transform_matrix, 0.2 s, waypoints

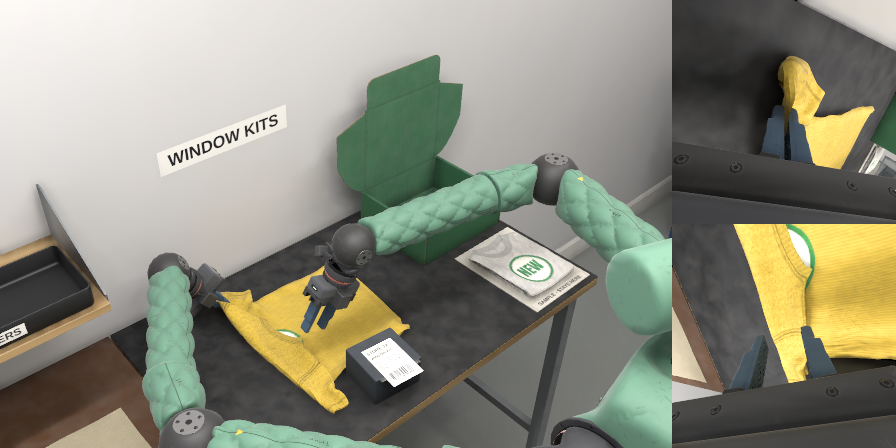R 736 160 112, 14 40 -91, 4 -92 -40, 38. L 1000 236 32, 7 -59 -80, -4 -81 59, 3. Base. Camera -201 833 1223, 63 -50 -59, -63 -78 -2
right matrix: 0.989 0.042 0.141 0.736 -0.018 -0.918 0.397 0.160 0.146 -0.395 -0.907 0.112; gripper: 0.038
left matrix: 0.997 -0.037 0.073 1.000 0.013 -0.808 -0.589 0.236 0.081 0.588 -0.805 0.032; gripper: 0.003
base: 0.000 0.000 0.000

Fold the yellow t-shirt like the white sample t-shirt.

right matrix: 0.997 0.027 0.074 0.744 -0.014 -0.864 0.504 0.145 0.077 -0.504 -0.861 0.096
left matrix: 0.997 -0.038 0.073 1.000 0.013 -0.807 -0.591 0.236 0.081 0.590 -0.804 0.032; gripper: 0.000
